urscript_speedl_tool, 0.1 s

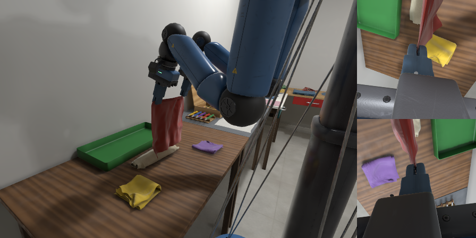R 31 155 827, -25 96 16, -81 -29 51, 2. L -71 156 668, -25 96 16, 80 29 -52, 3. Base. Camera 456, 1 32 95, 100 -4 0

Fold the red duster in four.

speedl(in_tool([0.000, 0.000, 0.000, 0.00, 0.00, 0.00]), a=5) # right
rq_move(249) # right
speedl(in_tool([0.000, 0.000, 0.000, 0.00, 0.00, 0.00]), a=5) # left
rq_move(250) # left
set_base([0.000, 0.000, 0.00])
